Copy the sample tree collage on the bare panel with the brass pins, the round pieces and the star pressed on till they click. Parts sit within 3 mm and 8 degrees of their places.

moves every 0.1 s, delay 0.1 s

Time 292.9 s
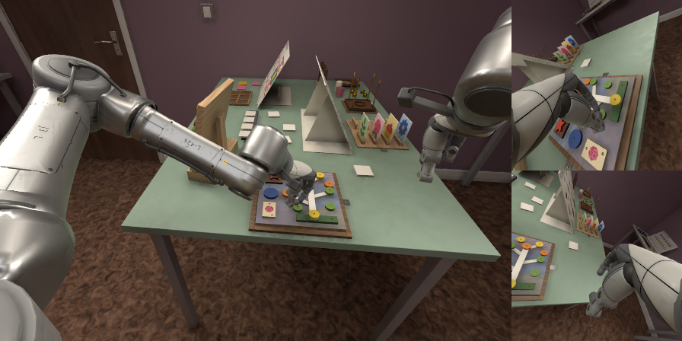C538 R581572342500600500554500584024t515523622i517579624m506547580r489543571e620491257 L523615366500600500423500436006t517465625i518432627m507454572r490456565e416536345 E523537

L451484521t497516501i499486501m500499506r500500505
L452483519e464481476
L458485516e473483479
L467488513i500499500e479487483
L477492509t500501500
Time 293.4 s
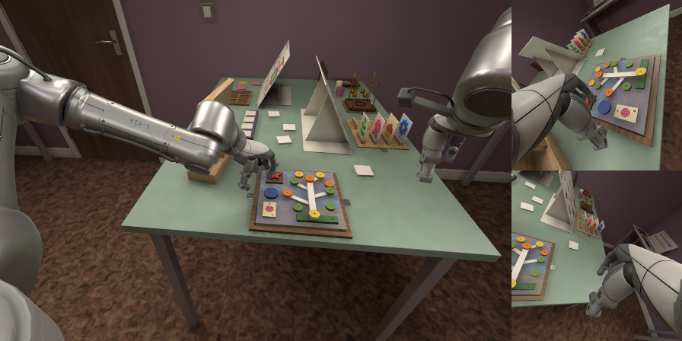C538 R581572342500600500554500584024t515523622i517579624m506547580r489543571e620491257 L498607377500600500423501436038t513486628i516412629m507453580r490456571e398528333 E523537

L485494506
L491497503
L496498501
hold
hold
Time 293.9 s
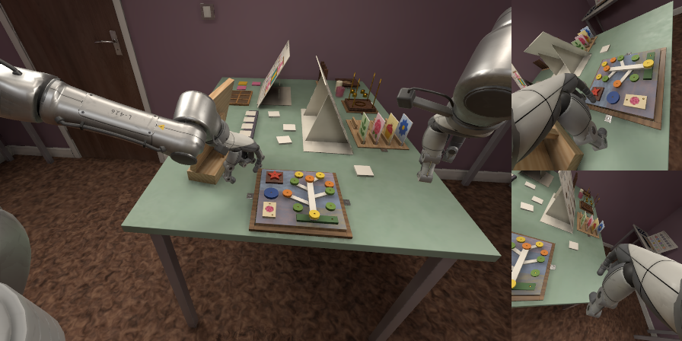C538 R581572342500600500554500584024t515523622i517579624m506547580r489543571e620491257 L493605379500600500423500436039t513487628i516411629m507453580r490456572e395527331 E523537

hold
L500499499
hold
hold
hold
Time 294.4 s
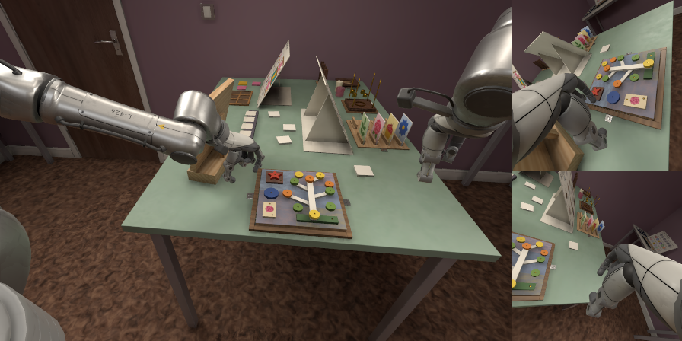C538 R581572342500600500554500584024t515523622i517579624m506547580r489543571e620491257 L493605379500600500423500436039t513487628i516411629m507453580r490456572e395526331 E523537

hold
hold
hold
hold
hold
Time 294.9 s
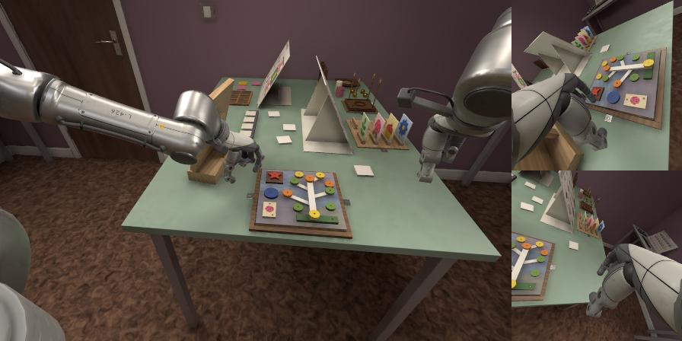C538 R581572342500600500554500584024t515523622i517579624m506547580r489543571e620491257 L493605379500600500423500436039t513487628i516411629m507453580r490456572e395526331 E523537

done
